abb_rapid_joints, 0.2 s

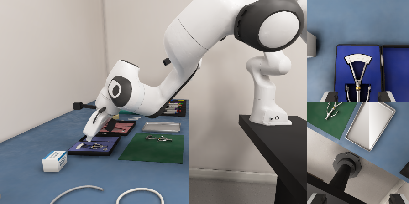R joints 33 6 4 118 4 51 -174, 521 -2 1036, 3 10 -99, 48 -87 -8, 80. L joints -23 52 32 88 -63 25 -130, 834 299 864, 50 4 -87, 8 -100 0, 51. Camera 505 963 1124, 16 -97 -20, -99 -16 -2
T_ROB_R: MoveAbsJ [33.1,5.5,4.0,118.3,4.3,51.3,-174.4], vmax, fine, tool0;
T_ROB_R: g_MoveTo 80.0;
T_ROB_L: MoveAbsJ [-22.7,52.0,31.7,88.1,-63.4,25.0,-129.5], vmax, fine, tool0;
T_ROB_L: g_MoveTo 50.5;

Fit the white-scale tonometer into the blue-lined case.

T_ROB_R: MoveAbsJ [33.1,5.6,4.0,118.2,4.3,51.3,-174.3], vmax, fine, tool0;
T_ROB_L: MoveAbsJ [-25.4,46.1,34.3,93.4,-60.9,26.3,-130.6], vmax, fine, tool0;
T_ROB_L: g_MoveTo 79.5;
